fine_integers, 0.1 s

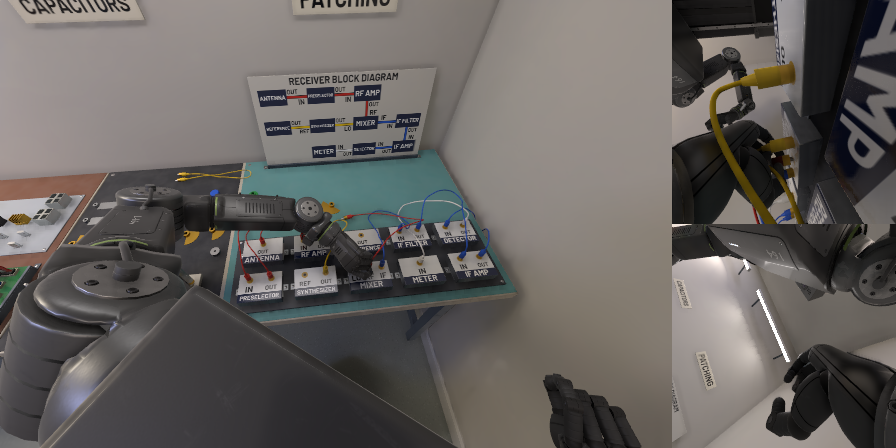R 275 -188 1086, 91 42 8, -24 35 91, 12, tips 14 22 90, 14 57 91, 5 36 63, -8 34 55, -18 33 50. L 409 98 892, 50 -65 -57, 75 65 -8, 0, tips 8 -38 86, 14 -56 92, 5 -38 52, -9 -36 47, -18 -35 43. Base. Head 29 53. Camera 114 34 1443, 53 29 -80, 48 -88 0
27497,-18816,108645,5633,15224,12485,1219,1411,2191,9040,1426,5698,9132,532,3642,6283,-825,3376,5541,-1796,3260,5008,40929,9772,89208,8841,20529,-5679,0,811,-3836,8641,1424,-5615,9214,545,-3753,5236,-850,-3635,4717,-1813,-3471,4301,0,0,0,4982,9263

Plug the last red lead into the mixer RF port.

27587,-18755,108647,5641,15245,12475,1219,1402,2134,9051,1416,5688,9132,529,3637,6325,-834,3396,5477,-1765,3262,4936,41373,10109,88605,8849,20628,-5684,0,1911,-5936,6741,2360,-2027,6195,547,-3752,5274,-862,-3653,4694,-1757,-3389,4366,2,4,2,4980,9263
